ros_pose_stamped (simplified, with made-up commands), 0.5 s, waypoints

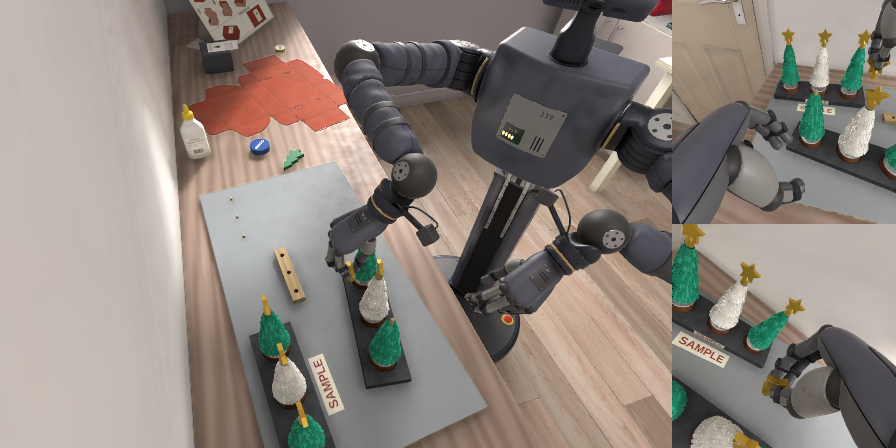R 640 -81 256, 0 0 -100, 86 -50 0, 3, tips 15 38 124, 24 56 125, 6 56 125, -10 43 56, -22 42 51. L 503 123 240, 7 -53 -85, -100 -8 -3, 43, tips 15 -18 124, 24 -75 125, 6 -76 125, -9 -40 66, -22 -39 59. Base. Camera 986 184 883, -49 -43 -75, -67 74 1
right_pose: {position: {x: 0.6402, y: -0.0811, z: 0.2559}, orientation: {x: -0.867, y: -0.499, z: 0.002, w: 0.001}}
right_gripper: {position: 0.0028}
right_thumb: {thumb_x: 0.0151, thumb_y: 0.0383, thumb_z: 0.1242}
right_index: {index_x: 0.0239, index_y: 0.0560, index_z: 0.1255}
right_middle: {middle_x: 0.0057, middle_y: 0.0563, middle_z: 0.1252}
right_ring: {ring_x: -0.0098, ring_y: 0.0426, ring_z: 0.0558}
right_little: {little_x: -0.0218, little_y: 0.0416, little_z: 0.0510}
left_pose: {position: {x: 0.5026, y: 0.1229, z: 0.2396}, orientation: {x: 0.704, y: -0.654, z: 0.213, w: 0.178}}
left_gripper: {position: 0.0430}
left_thumb: {thumb_x: 0.0149, thumb_y: -0.0178, thumb_z: 0.1242}
left_index: {index_x: 0.0235, index_y: -0.0754, index_z: 0.1255}
left_middle: {middle_x: 0.0060, middle_y: -0.0761, middle_z: 0.1252}
left_ring: {ring_x: -0.0095, ring_y: -0.0402, ring_z: 0.0655}
left_little: {little_x: -0.0216, little_y: -0.0390, little_z: 0.0591}
base: {forward: 0.0000, left: 0.0000, turn_left: 0.000}

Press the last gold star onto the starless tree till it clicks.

right_pose: {position: {x: 0.6370, y: 0.0047, z: 0.2603}, orientation: {x: -0.909, y: -0.416, z: -0.001, w: -0.001}}
right_gripper: {position: 0.0000}
right_thumb: {thumb_x: 0.0164, thumb_y: 0.0544, thumb_z: 0.1182}
right_index: {index_x: 0.0221, index_y: 0.0473, index_z: 0.1222}
right_middle: {middle_x: 0.0056, middle_y: 0.0492, middle_z: 0.1222}
right_ring: {ring_x: -0.0099, ring_y: 0.0428, ring_z: 0.0554}
right_little: {little_x: -0.0215, little_y: 0.0416, little_z: 0.0510}
left_pose: {position: {x: 0.5025, y: 0.1228, z: 0.2395}, orientation: {x: 0.704, y: -0.654, z: 0.213, w: 0.179}}
left_gripper: {position: 0.0432}
left_thumb: {thumb_x: 0.0149, thumb_y: -0.0177, thumb_z: 0.1242}
left_index: {index_x: 0.0235, index_y: -0.0755, index_z: 0.1255}
left_middle: {middle_x: 0.0060, middle_y: -0.0764, middle_z: 0.1252}
left_ring: {ring_x: -0.0095, ring_y: -0.0402, ring_z: 0.0657}
left_little: {little_x: -0.0213, little_y: -0.0390, little_z: 0.0585}
